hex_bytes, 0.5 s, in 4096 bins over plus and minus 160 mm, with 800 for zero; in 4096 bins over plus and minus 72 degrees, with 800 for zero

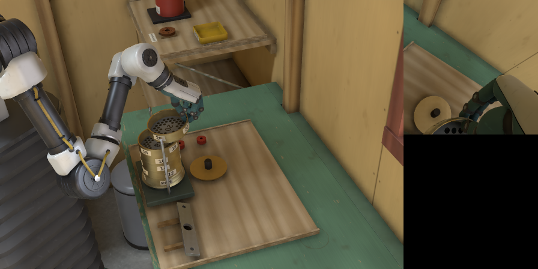R -95 798 1150, -4 100 0, 98 4 19, 0, tips 14 41 124, 24 50 125, 7 53 124, -10 43 56, -22 42 51. Base. Camera 1820, -4 60 80, 100 7 0

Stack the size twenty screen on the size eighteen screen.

7DF6AB8A380E809874FFF800800800800800800800800800800800800800800800800800800
